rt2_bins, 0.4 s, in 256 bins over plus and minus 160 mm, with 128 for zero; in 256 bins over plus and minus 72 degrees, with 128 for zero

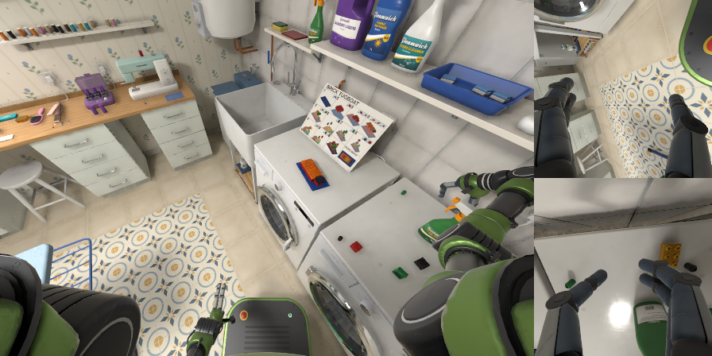R 512 -758 935, 6 -7 -100, -86 -51 -1, 44, tips 0 -31 146, 12 30 147, -12 30 147. L 202 219 512, 72 0 -69, -69 0 -72, 126, tips 0 75 145, 12 -74 147, -12 -74 147. Base. Head 0 52. Camera 107 -2 1595, 62 0 -78, 0 -100 0

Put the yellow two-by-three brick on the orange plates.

0 90 101 117 128 128 127 167 128 128 128 128 128 128 128 128 128 128 128 128 128 128 128 0 128 128 128 128 128 128 128 128 128 128 128 128 128 128
